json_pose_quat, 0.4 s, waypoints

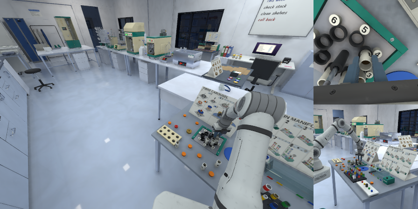R 627 -137 57, -1 1 -100, 28 -96 -1, 23. Base. Camera 7 174 746, 77 22 -60, 28 -96 0
{"arm": {"position": [0.627, -0.137, 0.057], "rotation": [0.003, -0.990, -0.139, 0.003], "gripper": 0.023}, "base": [0.000, 0.000, 0.000]}

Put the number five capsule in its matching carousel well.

{"arm": {"position": [0.628, -0.137, 0.063], "gripper": 0.038}}
